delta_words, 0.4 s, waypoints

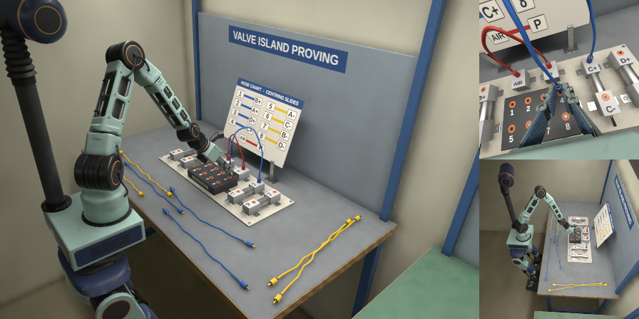R -39 799 1378, 50 77 40, 64 -1 -77, 16. Base. Camera 899, 1 48 88, 100 -2 0

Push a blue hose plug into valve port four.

R left 3 down 9 tipaway 2 close 16 B500500500
